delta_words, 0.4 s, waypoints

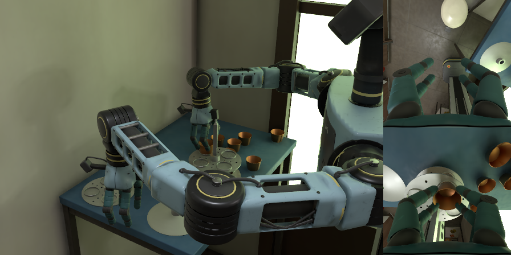R 48 703 1291, 11 99 -7, 49 0 87, 31, tips 19 -24 130, 19 24 130, -19 24 130, -19 -24 130. L -150 623 822, 0 100 0, 19 0 98, 49, tips 19 33 131, 19 -32 131, -19 -32 131, -19 32 131. Base. Camera 825, 0 45 89, 100 0 0

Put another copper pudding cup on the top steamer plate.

R up 4 tipaway 0 open 13t500491500i500508500m500508500r500492500 L right 0 tipaway 0t500499500i500500500m500500500r500500500 B500500500
